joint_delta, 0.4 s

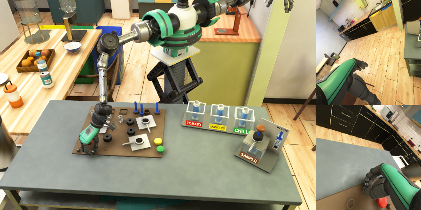R joints 51 96 -89 68 65 -41 87, 244 -798 23, 0 0 -100, 1 -100 0, 11, tips 15 33 125, 24 62 125, 6 57 126, -10 40 66, -22 39 59. L joints 109 86 -60 108 92 -100 22, 380 399 464, 0 0 -100, -100 0 0, 96, tips 15 12 123, 21 -106 124, 4 -106 125, -13 -107 122, -28 -104 102. Torso joints 336. Base. Camera 1083 -1080 985, -59 49 -64, 65 76 -1

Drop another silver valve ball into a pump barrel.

R506519514521497483493489t501511497i499494498m500496498r500500495l501501496 L500501500500500500499500 B500500500
